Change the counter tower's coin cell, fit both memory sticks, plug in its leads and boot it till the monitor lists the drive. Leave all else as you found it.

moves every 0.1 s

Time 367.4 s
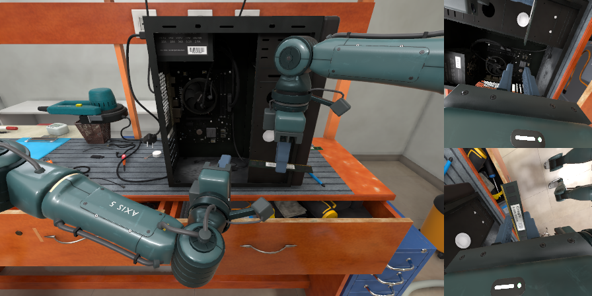C528 R526564345500600499480499402026e584512294 L500563346520499598501600501022e418543307 E500529

R460497527e455499519 L503499499e505490500
R455496524e450501517 Le503494501
R456499518501500500500e452506512
R464498509e464504507
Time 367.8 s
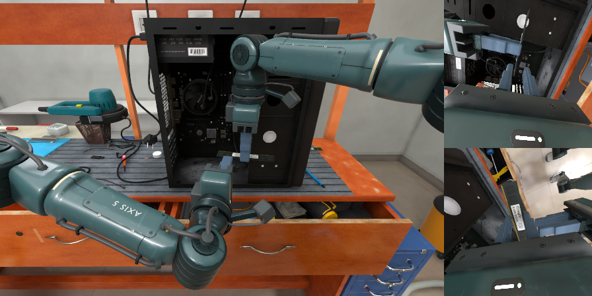C528 R507564354500600499480499402026e563514301 L500564346520499598501600501022e419541307 E500529

R473499500e477501503
R486499498
R495500499
hold
hold
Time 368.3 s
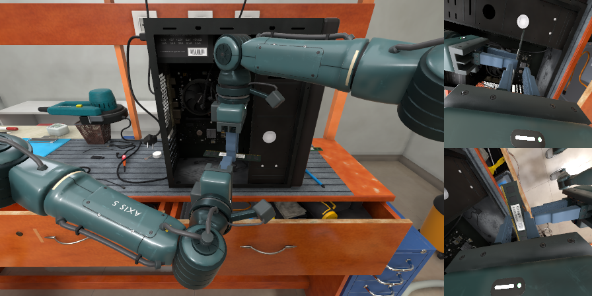C528 R502563353500600500480500402026e557514302 L500564346521499598501600501022e419541307 E500529

hold
hold
L493498504500500500497e494489498
L486497509e489482495
L484497512500500499497e485486494
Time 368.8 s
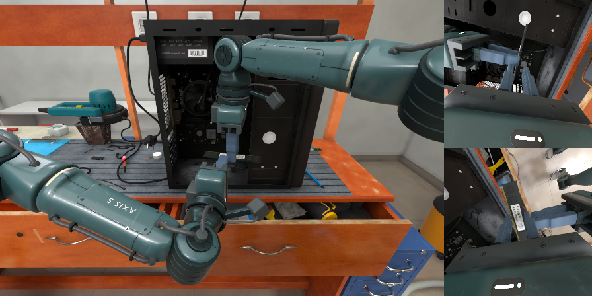C528 R502564353500600500480500402026e557514302 L497564348520498598501600502019e417538306 E500529

L486497513
L492497513
L499499510
L501500506
